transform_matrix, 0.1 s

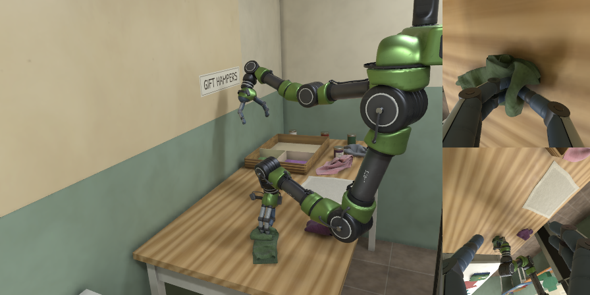R 714 -335 1133, -42 22 -88, -76 -61 21, 100, tips 0 -59 146, 12 57 147, -12 58 147. L 496 90 805, 1 44 -90, -2 -90 -44, 5, tips 0 8 146, 12 -13 146, -12 -15 147. Base. Camera 20 1164 1500, 49 -82 -29, -87 -49 -8
right matrix: 0.493 -0.763 -0.418 0.714 -0.758 -0.612 0.223 -0.335 -0.426 0.207 -0.881 1.133; gripper: 0.100; thumb: 0.000 -0.059 0.146; index: 0.012 0.057 0.147; middle: -0.012 0.058 0.147
left matrix: 1.000 -0.022 0.013 0.496 -0.025 -0.900 0.436 0.090 0.002 -0.436 -0.900 0.805; gripper: 0.005; thumb: 0.000 0.008 0.146; index: 0.012 -0.013 0.146; middle: -0.012 -0.015 0.147
base: 0.000 0.000 0.000

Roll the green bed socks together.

right matrix: 0.493 -0.763 -0.418 0.714 -0.759 -0.612 0.222 -0.335 -0.426 0.208 -0.881 1.133; thumb: 0.000 -0.060 0.146; index: 0.012 0.058 0.147
left matrix: 1.000 -0.013 0.012 0.496 -0.016 -0.947 0.321 0.091 0.007 -0.321 -0.947 0.812; gripper: 0.000; thumb: 0.000 -0.015 0.133; index: 0.012 0.004 0.140; middle: -0.012 0.004 0.139
